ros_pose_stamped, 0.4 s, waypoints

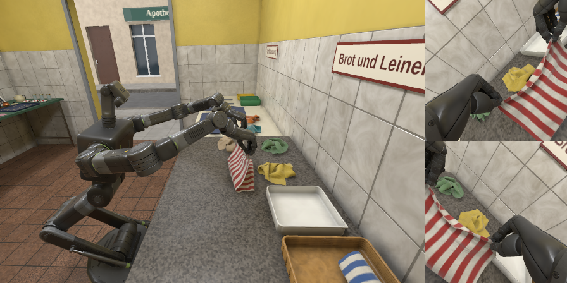R 734 -176 179, 23 5 -97, 95 21 24, 0, tips 16 41 125, 21 51 126, 7 50 126, -12 47 121, -27 49 109. L 739 56 177, 22 -8 -97, -90 36 -24, 0, tips 14 -46 124, 21 -50 126, 4 -47 126, -12 -47 122, -27 -49 109. Base. Camera 564 -1005 604, 1 91 -41, 100 -3 -3
right_pose: {position: {x: 0.7340, y: -0.1757, z: 0.1788}, orientation: {x: 0.623, y: 0.773, z: 0.092, w: 0.075}}
right_gripper: {position: 0.0000}
right_thumb: {thumb_x: 0.0156, thumb_y: 0.0407, thumb_z: 0.1251}
right_index: {index_x: 0.0214, index_y: 0.0510, index_z: 0.1258}
right_middle: {middle_x: 0.0068, middle_y: 0.0500, middle_z: 0.1265}
right_ring: {ring_x: -0.0124, ring_y: 0.0469, ring_z: 0.1211}
right_little: {little_x: -0.0274, little_y: 0.0488, little_z: 0.1092}
left_pose: {position: {x: 0.7389, y: 0.0564, z: 0.1769}, orientation: {x: -0.557, y: 0.822, z: -0.097, w: 0.070}}
left_gripper: {position: 0.0000}
left_thumb: {thumb_x: 0.0137, thumb_y: -0.0464, thumb_z: 0.1241}
left_index: {index_x: 0.0214, index_y: -0.0504, index_z: 0.1257}
left_middle: {middle_x: 0.0041, middle_y: -0.0470, middle_z: 0.1260}
left_ring: {ring_x: -0.0123, ring_y: -0.0470, ring_z: 0.1219}
left_little: {little_x: -0.0275, little_y: -0.0491, little_z: 0.1087}
base: {forward: 0.0000, left: 0.0000, turn_left: 0.000}

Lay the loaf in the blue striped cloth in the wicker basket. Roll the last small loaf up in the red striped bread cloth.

right_pose: {position: {x: 0.7656, y: -0.1756, z: 0.1492}, orientation: {x: 0.637, y: 0.756, z: 0.112, w: 0.098}}
right_gripper: {position: 0.0002}
right_thumb: {thumb_x: 0.0200, thumb_y: 0.0782, thumb_z: 0.1049}
right_index: {index_x: 0.0184, index_y: 0.0309, index_z: 0.1156}
right_middle: {middle_x: 0.0047, middle_y: 0.0367, middle_z: 0.1191}
right_ring: {ring_x: -0.0124, ring_y: 0.0477, ring_z: 0.1211}
right_little: {little_x: -0.0274, little_y: 0.0494, little_z: 0.1091}
left_pose: {position: {x: 0.7688, y: 0.0559, z: 0.1481}, orientation: {x: -0.572, y: 0.807, z: -0.119, w: 0.087}}
left_gripper: {position: 0.0003}
left_thumb: {thumb_x: 0.0198, thumb_y: -0.0800, thumb_z: 0.1059}
left_index: {index_x: 0.0187, index_y: -0.0280, index_z: 0.1146}
left_middle: {middle_x: 0.0051, middle_y: -0.0365, middle_z: 0.1200}
left_ring: {ring_x: -0.0122, ring_y: -0.0475, ring_z: 0.1219}
base: {forward: 0.0000, left: -0.0001, turn_left: 0.000}
